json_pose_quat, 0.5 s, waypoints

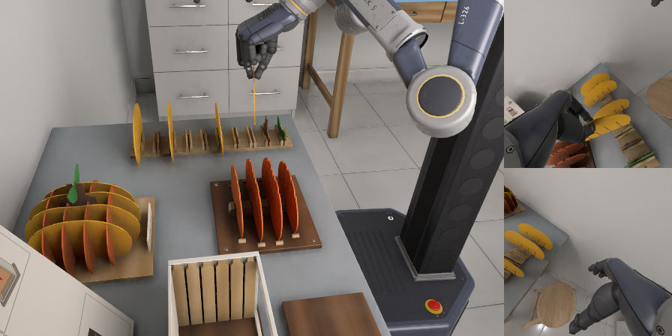R 501 -139 251, 0 0 -100, 100 0 0, 96, tips 15 -12 123, 21 106 124, 4 106 125, -13 107 122, -28 104 102. L 451 109 179, 6 0 -100, -100 -5 -6, 0, tips 15 -39 124, 17 -52 125, 6 -44 66, -10 -41 59, -21 -40 53. Base. Camera 530 898 539, -8 -80 -60, -100 8 3
{"right": {"position": [0.501, -0.139, 0.251], "rotation": [0.001, -0.707, -0.707, 0.001], "gripper": 0.096, "thumb": [0.015, -0.012, 0.123], "index": [0.021, 0.106, 0.124], "middle": [0.004, 0.106, 0.125], "ring": [-0.013, 0.107, 0.122], "little": [-0.028, 0.104, 0.102]}, "left": {"position": [0.451, 0.109, 0.179], "rotation": [0.019, -0.725, 0.688, -0.023], "gripper": 0.000, "thumb": [0.015, -0.039, 0.124], "index": [0.017, -0.052, 0.125], "middle": [0.006, -0.044, 0.066], "ring": [-0.010, -0.041, 0.059], "little": [-0.021, -0.040, 0.053]}, "base": [0.000, 0.000, 0.000]}

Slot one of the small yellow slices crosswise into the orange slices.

{"right": {"position": [0.501, -0.137, 0.252], "rotation": [0.000, -0.707, -0.707, 0.001]}, "left": {"position": [0.448, 0.219, 0.190], "rotation": [0.011, -0.484, 0.874, -0.027], "thumb": [0.016, -0.046, 0.122], "index": [0.017, -0.045, 0.123], "middle": [0.006, -0.045, 0.064], "ring": [-0.010, -0.041, 0.058]}}
